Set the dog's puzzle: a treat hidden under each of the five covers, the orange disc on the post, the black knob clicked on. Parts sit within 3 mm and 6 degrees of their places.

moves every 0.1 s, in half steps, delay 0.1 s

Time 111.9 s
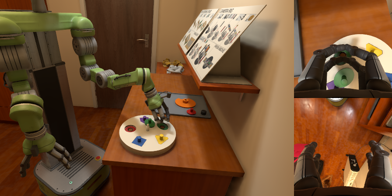C527 R412633357500600500597500525126t518426647i518574647m482574647r482426647e367596414 L529623422548587485471500404000t518509640i518499638m482495639r482505639e444591480

L499508502500502500500t500511504i500485507m500491505r500509505
L499510502t500512504i500483507m500489505r500511505
L499510502t500498500i500502499m500505498r500495498
L499510502t500474487i500532478m500533477r500467477
Lt500459472i500549454m500548454r500452454
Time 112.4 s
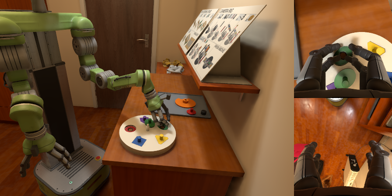C527 R412633358500600500597500525126t518426647i518574647m482574647r482426647e367596414 L529625422547587485469500405018t518520644i518486644m482487643r482513643e443592481

Lt500468476i500538462m500541459r500459459
Lt500476483i500530475m500535470r500465470
L499500502t500482488i500523483m500529478r500471478
Lt500488492i500517489m500522485r500478485
Lt500494496i500509495m500515491r500485491
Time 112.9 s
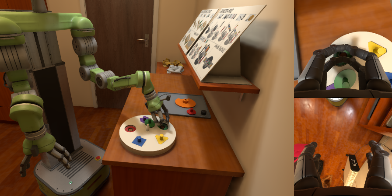C527 R412633358500600500597500525126t518426647i518574647m482574647r482426647e367596414 L529626422548587485469500405000t518509640i518499637m482495638r482505639e443593481

Lt500500499i500501500m500506497r500494497
Lt500506503i500492505m500498502r500502502
Lt500512504i500483508m500490505r500510505
Lt500512504i500483507m500489505r500511505
Li500487505m500489505r500511505
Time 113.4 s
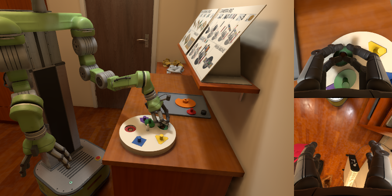C527 R412633358500600500597500525126t518426647i518574647m482574647r482426647e367596414 L529626422548587485469500405012t518518643i518490643m482490642r482510642e443593481

Lt500506502i500489503m500488503r500512503
Lt500505502i500489502m500488502r500512502
Li500492501
Lt500501501m500495501r500505501
L499496502i500501500m500500501r500500501
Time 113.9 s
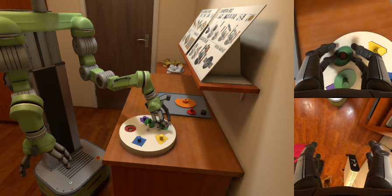C527 R412633358500600500597500525126t518426647i518574647m482574647r482426647e367596414 L529626422548587485469500405037t518527647i518474647m482474646r482526646e443593481

L507484504t500496500i500503500m500503500r500497500
L519472506498500499500t500497499i500505499m500504499r500496499
L547472514497502496500t500481493i500526490m500526490r500474490
L573482524498504495500t500499500i500502500m500501500r500498500
L589488528498506492500t500485495i500520492m500521492r500479492
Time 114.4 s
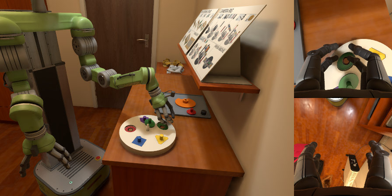C527 R412633358500600500597500525126t518426647i518574647m482574647r482426647e367596414 L536622424549586483468500405012t518516644i518487643m482487643r482513643e447590480

L593492530496508491500t500508503i500488504m500489504r500511504
L591494534497510489500t500505502i500491503m500492503r500509503
L591496538497510489500
L585498549495508488500m500494502
L578498561495508488500
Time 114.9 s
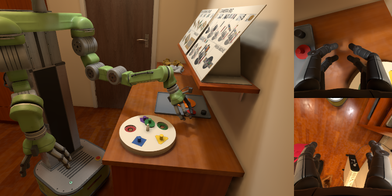C527 R412633358500600500597500525126t518426647i518574647m482574647r482426647e367596414 L562620433554581477461500408025t518521646i518479646m482480646r482521646e461586482

L564498576495508488500
L548496588494508490500
L529500593496508491500
L517500594496508491500
L508502577497506494500
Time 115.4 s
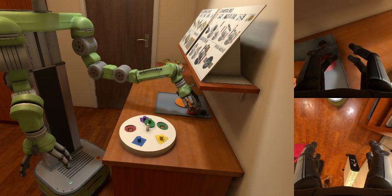C527 R413633358500600500597500525126t518426647i518574647m482574647r482426647e367596414 L576620454558575470454500411027t518522646i518479646m482478647r482522646e467587493

L505502557497502496500
L503508536499500497500
L501510519
L499506506
hold
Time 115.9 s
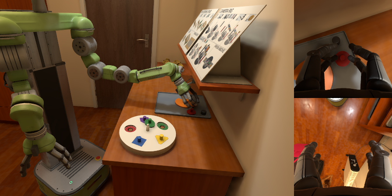C527 R413633358500600500597500525126t518426647i518574647m482574647r482426647e367596414 L578622466560573467452500412027t518522646i518479646m482478647r482522646e466591501

hold
L497498501
hold
hold
hold
L498498499
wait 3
L498512499500502500500
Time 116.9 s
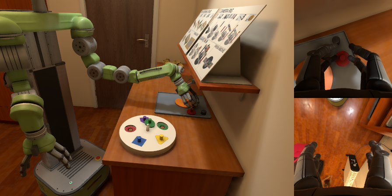C527 R413633358500600500597500525126t518426647i518574647m482574647r482426647e367596414 L578622466560573467452500412027t518522646i518479646m482478647r482522646e465591501

L500528500
L500532500
L500524500t500498500i500502500m500503500r500498500
L498514499t500496500i500504500m500505500r500495500
L497504501t500496500i500504500m500505500
